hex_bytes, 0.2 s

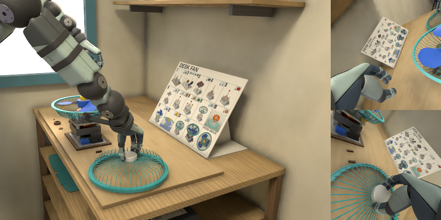R -90 396 832, 0 100 0, 49 0 87, 41, tips 13 12 105, 20 66 105, 5 66 105, -8 34 51. L -289 231 1278, 0 100 -1, -99 0 -10, 20, tips 12 -23 104, 20 -55 105, 5 -56 105, -8 -34 56. Base. Camera 469, 1 30 96, 100 -4 0

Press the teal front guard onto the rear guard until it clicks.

7FE803778800800800ABE8008008008008008008008008008008007EF800800800800800800C04800800800800800800800800800800800800800800800
